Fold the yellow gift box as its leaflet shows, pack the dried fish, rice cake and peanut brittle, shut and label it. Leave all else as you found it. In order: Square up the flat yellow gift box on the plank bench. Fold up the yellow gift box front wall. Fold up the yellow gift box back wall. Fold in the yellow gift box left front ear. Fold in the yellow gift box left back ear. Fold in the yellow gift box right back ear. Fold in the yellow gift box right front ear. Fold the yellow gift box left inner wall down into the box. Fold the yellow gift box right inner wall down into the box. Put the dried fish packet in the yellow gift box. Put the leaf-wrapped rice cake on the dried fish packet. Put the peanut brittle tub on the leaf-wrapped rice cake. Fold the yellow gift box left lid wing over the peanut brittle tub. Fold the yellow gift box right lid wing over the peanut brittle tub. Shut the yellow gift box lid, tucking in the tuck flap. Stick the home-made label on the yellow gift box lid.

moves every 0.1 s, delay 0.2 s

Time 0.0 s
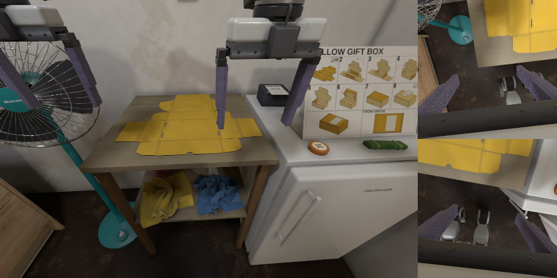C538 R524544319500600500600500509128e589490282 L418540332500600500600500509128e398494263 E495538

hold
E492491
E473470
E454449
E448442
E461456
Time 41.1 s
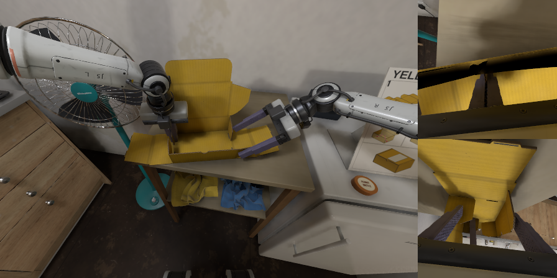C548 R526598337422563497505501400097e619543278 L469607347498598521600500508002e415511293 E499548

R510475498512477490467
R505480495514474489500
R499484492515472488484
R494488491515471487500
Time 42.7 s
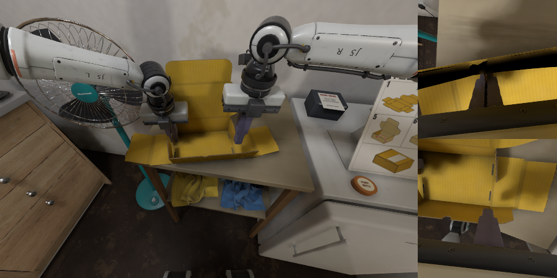C548 R522589328493600503600507505000e595520295 L469608347498598521600500508002e415511293 E499548

R499506517
R500507517
R499508516
R499510515
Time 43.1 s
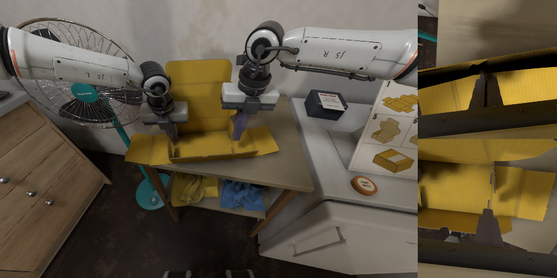C548 R522591334493600503600507505000e593522296 L469608347498598521600500508002e415511293 E499548

R499512513
R500510509
R500507504
R500505501
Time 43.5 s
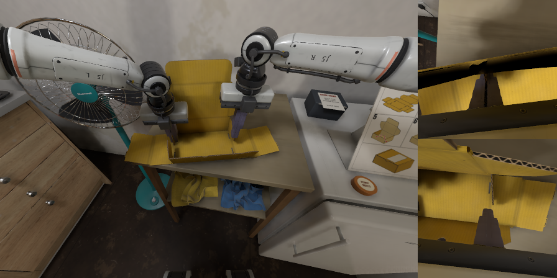C548 R522595340493600503600507505000e590524298 L469608347498598521600500508002e415511293 E499548

hold
hold
hold
R514493499496511504523
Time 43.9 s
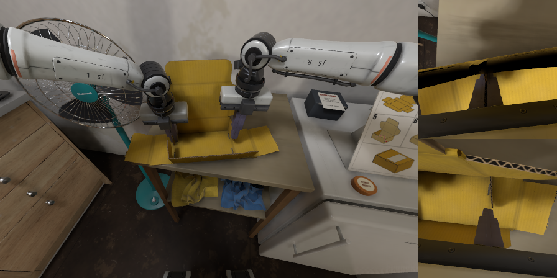C548 R522596341493600503600507505000e590525298 L469608347498598521600500508002e415511293 E499548

R528487496491522508540e531498485
R531488494488528511540e535501482
R526493494487532512540e533504481
R522496496486534513540
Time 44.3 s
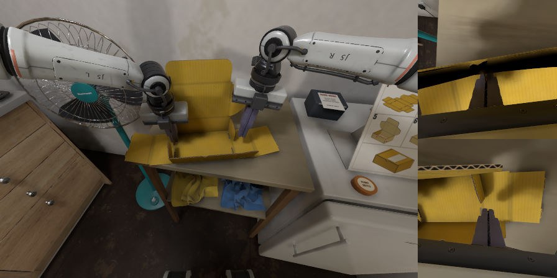C548 R530593339485599498597515483012e596525295 L469608347498598521600500508002e415511293 E499548

R520498497486534513540
R520499497485534513540
R519499497485534513540
R517503497486535513526
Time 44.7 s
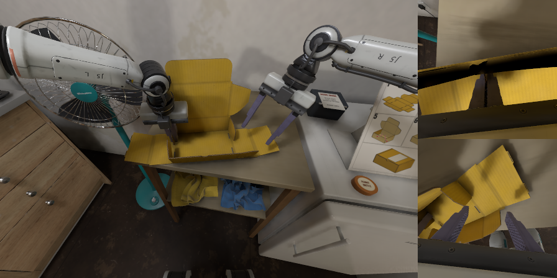C548 R539590337463592491572523434092e610528286 L469607347498598521600500508002e415511293 E499548

R514508497486535513500
R513513496486534513500
R511515496486533513500e523510468
R501515497489527510500e515505476
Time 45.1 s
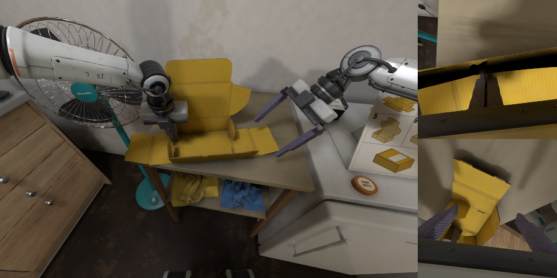C548 R547592335442581498524515404128e623533274 L469607347498598521600500508002e415511293 E499548

R489514497492519507500
R478510498496510504500
R475507501
R482503511
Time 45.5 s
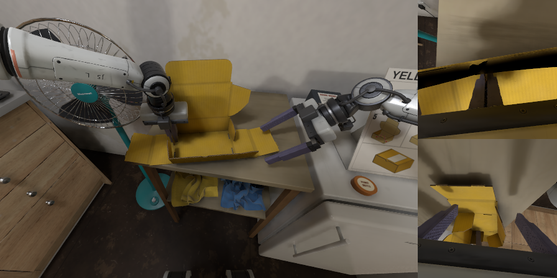C548 R545598333433573510486501401128e630537264 L469608347498598521600500508002e415511293 E499548

R491501521
R496501526
R496501527
R495501527
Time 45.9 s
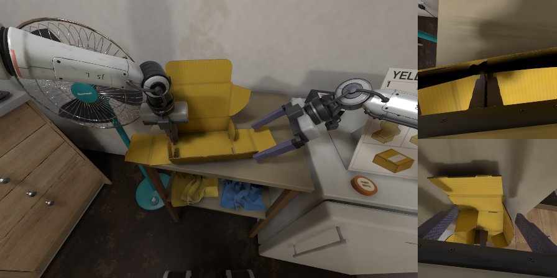C548 R539599338432573510486501401128e627538269 L469608347498598521600500508002e415511293 E499548

R494501525500499500500
R491501517500494500500
R488501510500488500500
R486501505500485502500
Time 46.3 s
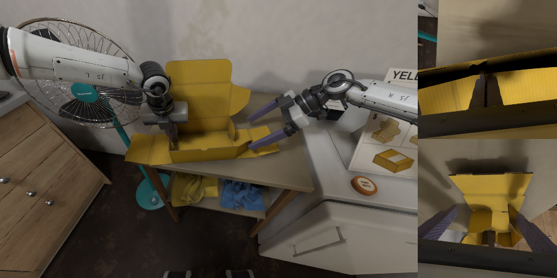C548 R536599348432573508488500401128e620539278 L469608347499598521600500508002e415511293 E499548

R487502502500485504500
R491502501500491503500
hold
hold
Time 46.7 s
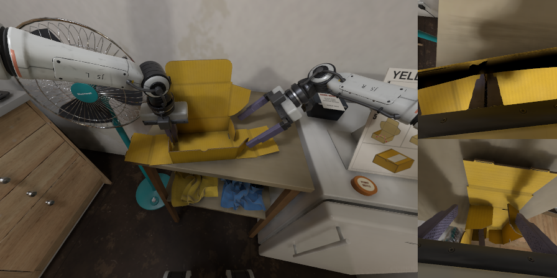C548 R531599349429570493510500400128e611542286 L469608347498598521600500508002e415511293 E499548

hold
R500501502500501500462
hold
hold
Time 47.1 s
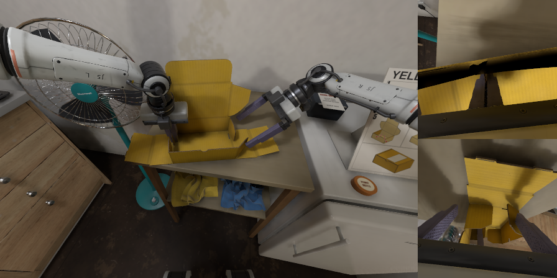C548 R531599349429570493510500401128e610542287 L469608347498598521600500508002e415511293 E499548

R499502502500500500500
hold
hold
R500501502
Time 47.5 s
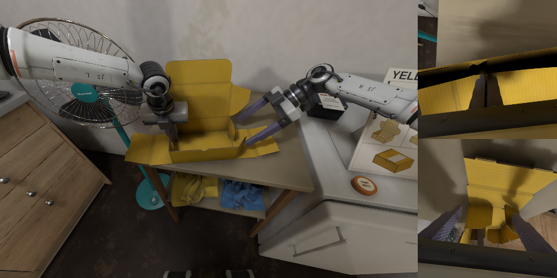C548 R531599349429570493510500401101e610542287 L469608347498598521600500508002e415511293 E499548

hold
R499501500500500501483
R494501494499500503500e504499497
R489502488499501505500
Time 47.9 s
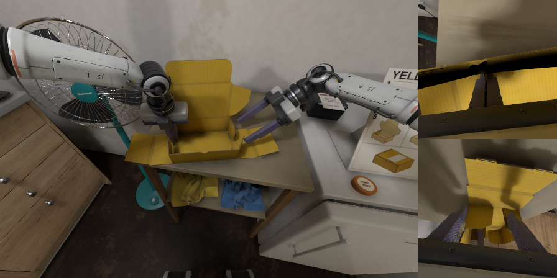C548 R531599350429570493510500401080e610543287 L469608347498598521600500508002e415511293 E499548

R486503487499501506500
R486502490499500507500
R486504492499499506500
R486506492499499505504
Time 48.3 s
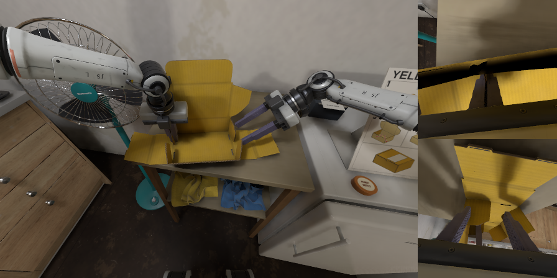C548 R526598345423564494509501400073e613543284 L469607347499598521600500506002e414511293 E499548

R486507492499499505500
R486501496499500506525
R486502498499500506500
R486502502499500506529
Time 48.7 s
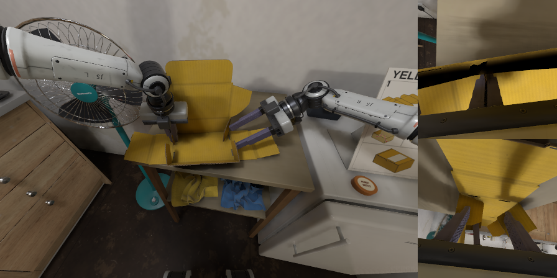C548 R521599342418557492510500400086e613547283 L469607347499598521600500506002e414511293 E499548

R485501501499500506500
R485501501500500505500
R485501500500499504500
R488501500
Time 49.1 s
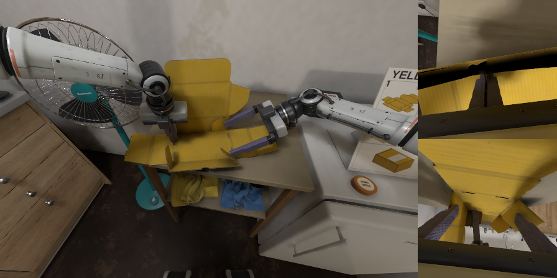C548 R516599341413550493509500400125e612551283 L468607347498598521600500509002e414511293 E499548

hold
hold
hold
R499502502499500500490
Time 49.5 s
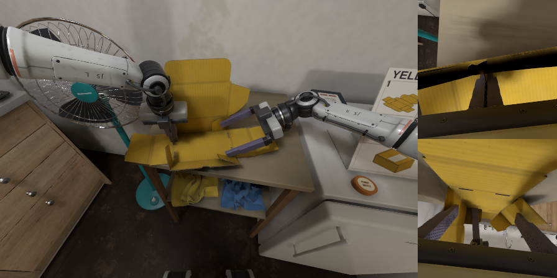C548 R513599340412547492509501400126e612552284 L468607347498598521600500509002e414511293 E499548

R505501503500500498490
R513501504500500495490
R521502504500500491500
R524502502501500490500
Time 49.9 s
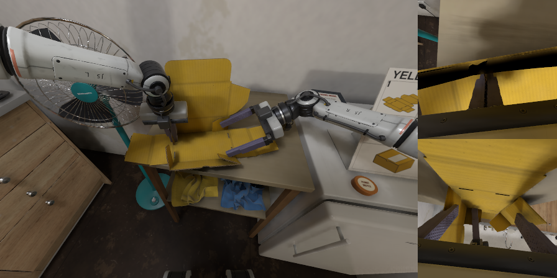C548 R514599340413549492510500400126e612552284 L468607347498598521600500509002e415511293 E499548

R524501502501500489500
R523498501502498489460
R520486499507489489460e500478503
R518475496513478489460e494475508
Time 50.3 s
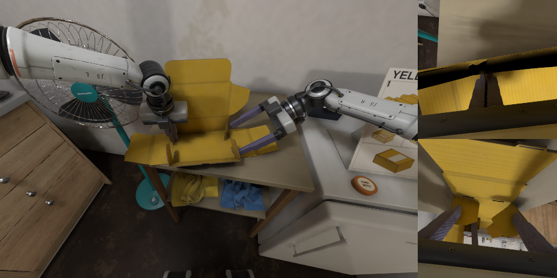C548 R524599341422561492510501401105e614546282 L468607347498598521600500508002e415511293 E499548

R513470495516472488460e489475512
R509474493517470487460e487475511
R502481491517468486460
R495487490517467486460
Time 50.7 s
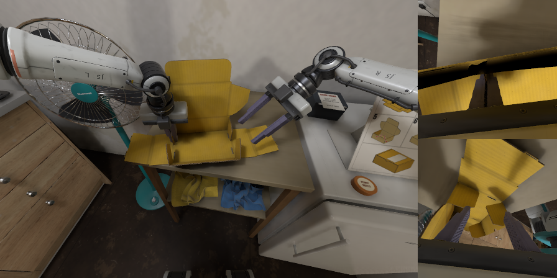C548 R532588339437576483543516411076e613537285 L468608347498598521600500508002e415511293 E499548

R491492490518468486460
R490495491518468487465
R489500492518467487500
R488504493518467487500e483485508
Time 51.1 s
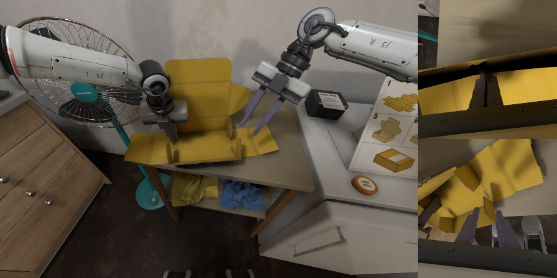C548 R530582334464592483582523448036e605527290 L468607347498598521600500508002e415511293 E499548

R487510494518468487500e483486507
R487514496516471488500e485490506
R492511499510482492500
R497504501
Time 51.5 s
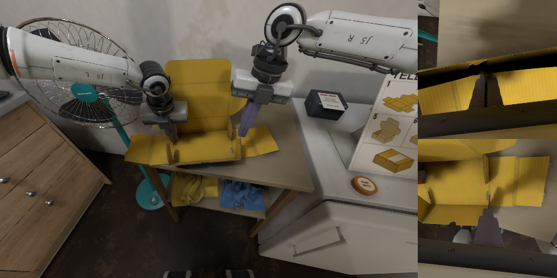C548 R524584330488599498599512499000e598521294 L468607347498598521600500508002e415511293 E499548

hold
hold
hold
hold
R501502501
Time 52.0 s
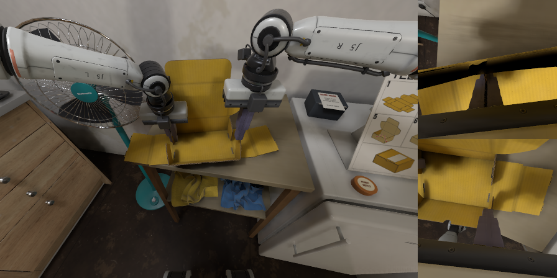C548 R523586330493600503599507510000e595520295 L468608347498598521600500508002e415511293 E499548

hold
hold
hold
R502506505
R503511510500499500500
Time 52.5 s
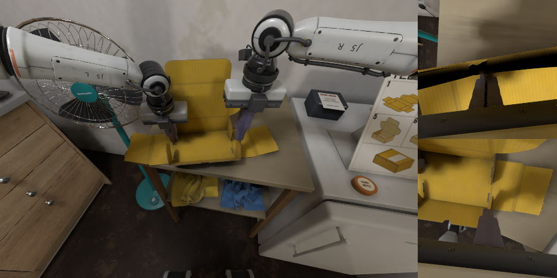C548 R523586330493600503599507510000e595520295 L468608347498598521600500508002e415511293 E499548

R502510514
R499507516
R498508517
R497508517
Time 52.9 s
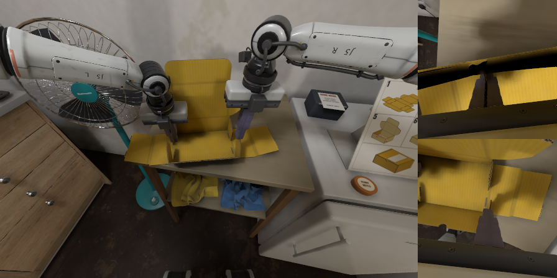C548 R524589334493600503599507511000e595521295 L468608347498598521600500508002e415511293 E499548

R497509516
R497510516
R497512515
R498513513
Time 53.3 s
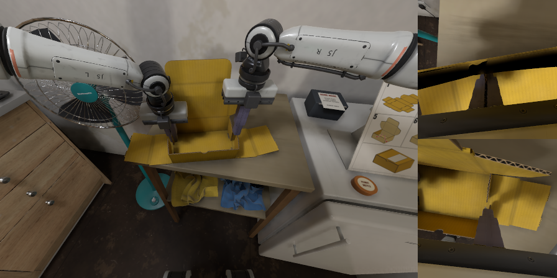C548 R523591341493600503599507511000e591523297 L468608347498598521600500508002e415511293 E499548

R499511508
R499509504
R500509502
hold
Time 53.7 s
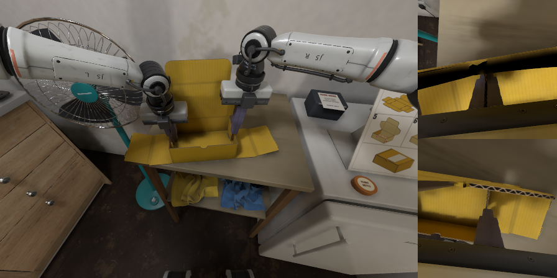C548 R522594345493600503599507511000e588525299 L468608348498598521600500508002e415511293 E499548

hold
L500508497498502500520
L500497498
L500477496
L499455494498501499515
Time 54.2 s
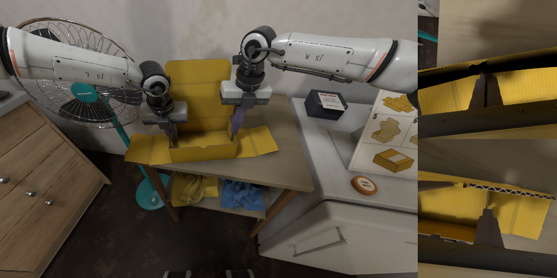C548 R522594345492600503599507511000e588525299 L468607347498598521600500508002e415511293 E499548

L495449492499499497500e484476482
L488456490500497494486
L473474488501492488500
L460492486502487482494
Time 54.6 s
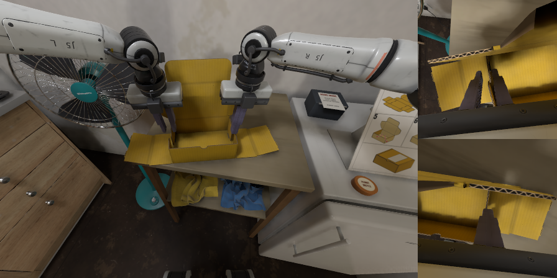C548 R522594344492600503599507511000e588525299 L467589344501598520600497509012e410504288 E499548

L454504487502486480500
L454509489502487481500e443530450
L453512491502488483500e452536449
L453514493502489485500e460541449
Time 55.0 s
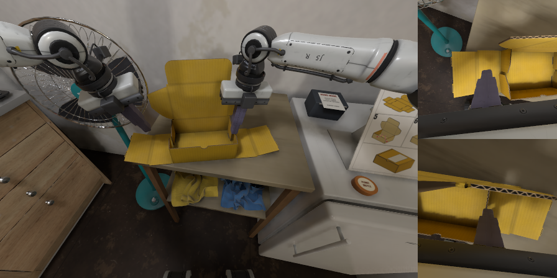C548 R522594344492600503599507511000e588525299 L450586338522594526592471525000e386508271 E499548

L453519493501490486500
L457523494501491487500
L476535498500494492500
L495545500
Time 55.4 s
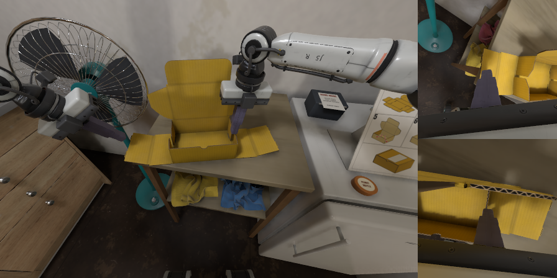C548 R522594344492600503599507511000e588526299 L430592334539586534578450538000e369524249 E499548

L503532502500499500500
L502512501
hold
hold
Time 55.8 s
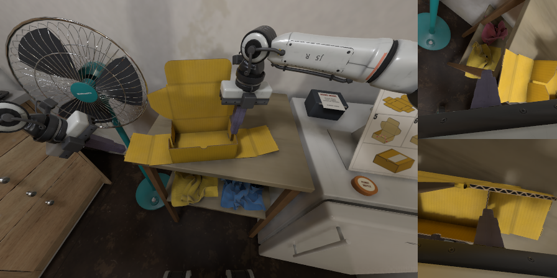C548 R522594344492600503599507511000e588525298 L426606333542584536574446541000e367531244 E499548

hold
hold
hold
L500501502
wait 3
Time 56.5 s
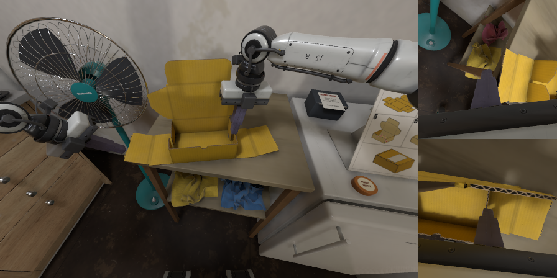C548 R522594344492600503599507511000e588526299 L426606334541584536574446541000e367531244 E499548

L510502502
L518502503
L517501503
L512499502
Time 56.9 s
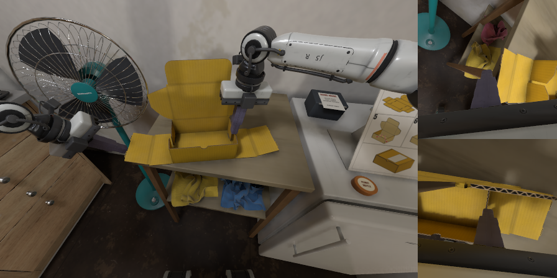C548 R522594345492600503599507511000e588526299 L429606334542584536574446541000e367530245 E499548

L513493502
L516487503500501501522
L519487503502504502500
L521489503504508503540
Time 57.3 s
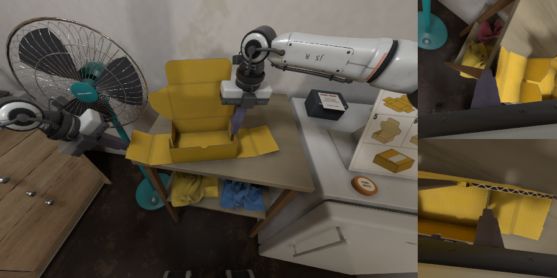C548 R522594345492600503599507511000e588525299 L435604335541584536574446541000e368529249 E499548

L521489502505509501540
L522487502505509498540
L527485502506510495534
L531485502507510493500
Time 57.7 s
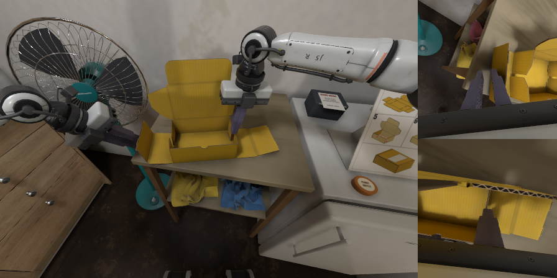C548 R522594345492600503599507511000e588525299 L444598335543583536579446529030e370527253 E499548

L533487502507509494500
L533490502506508495497
L530493503504505498500
L526497502501502501496
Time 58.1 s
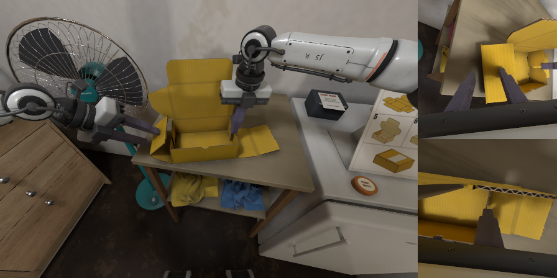C548 R522594345492600503599507511000e588525299 L457592336555575537577438512053e371527255 E499548

L524499502501500507500
L521501502502498512500e522475527
L518503502503496517500
L514506502505496521500
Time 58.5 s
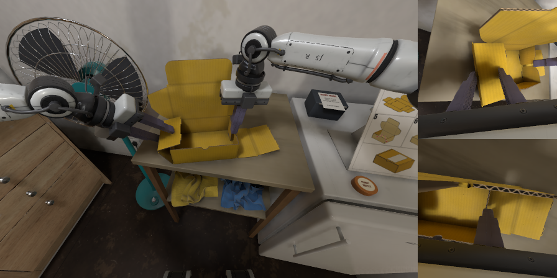C548 R522594345492600503599507511000e588525299 L468590337551577538581442508049e375524263 E499548

L510511502507496524500
L507515502509495525500
L503517502509496522500
L500518502508498518490
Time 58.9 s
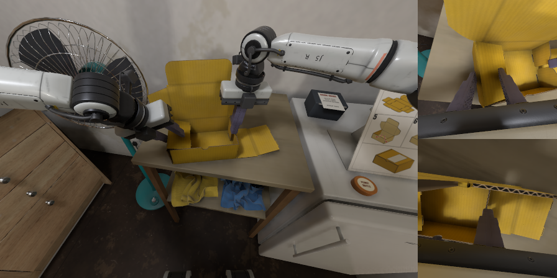C548 R522595345492600504599507511000e588526299 L473593337522585548595470509049e390511277 E499548

L497517502506499516490
L494515502505499514471
L493508501504500508500
L496505500502501502490e502498500
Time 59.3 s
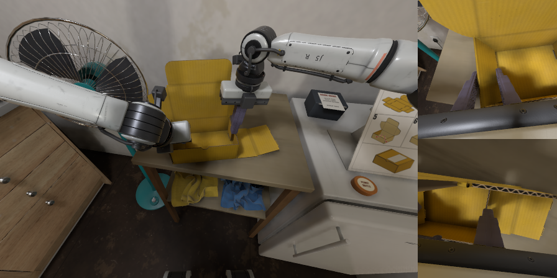C548 R522595345492600504599507511000e588526299 L473600337497581559599496511030e408508289 E499548

L494504500500500500490
L494503500499500499492
L495503500498500500493
L497503501498500500495
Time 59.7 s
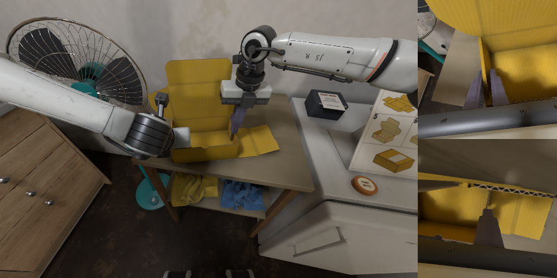C548 R522594345492600503599507511000e588525299 L471600337493578562599500511011e412507290 E499548

L497502500499500500495
L498502500
hold
hold
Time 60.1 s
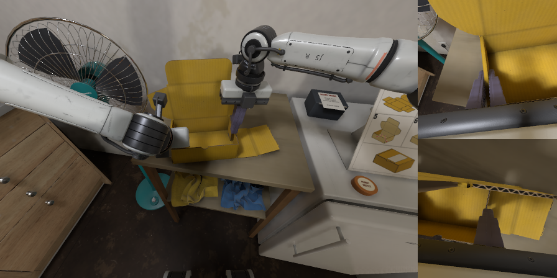C548 R522594345492600503599507511000e588525298 L470600337493578562599500511008e411508290 E499548

L498502500
R500506499
R496489497500500501500
R490470494500500503500
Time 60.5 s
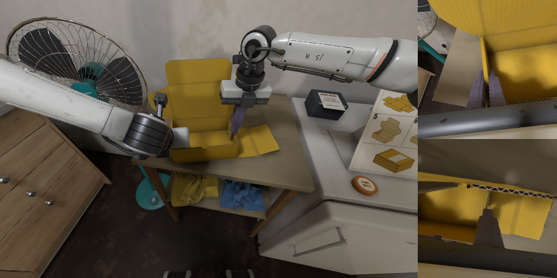C548 R522594345492600503599507511000e588525298 L470600337493578562599500511008e411508290 E499548

R472466496500500507500
R454479499500500510500
R445489502500501512500e477499507
R444492502500501512500
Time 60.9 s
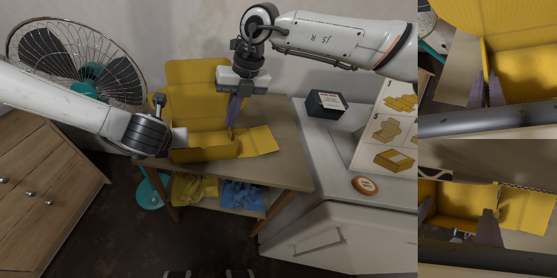C548 R514584343485599503598514511000e587522298 L470600337493578562599500511008e411507289 E499548

R448495502500500510500
R453501502500500506500
R457505502501500503500
R460509501
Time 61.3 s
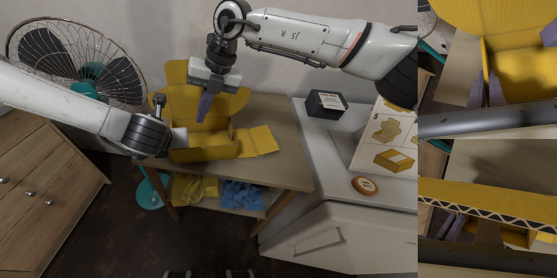C548 R490581343470595503595529510000e576523301 L470600337493578562599500511008e411507289 E499548

R462510500
R464510500
R477512501
R492516501
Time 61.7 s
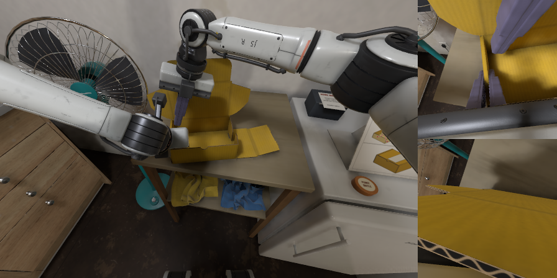C548 R473584343469595503595531510000e560525303 L470600337493578562599500511008e411507289 E499548

R501514501 L498502500
R503510500 L496503500
R503511500 L495503500
R504513500 L493503500499499500510
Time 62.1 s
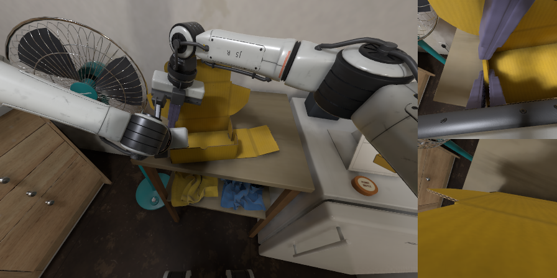C548 R469589344468595504594531511000e555528303 L469600337494578562599500510008e410508289 E499548

R505513500 L493503500499499500505
hold
hold
hold
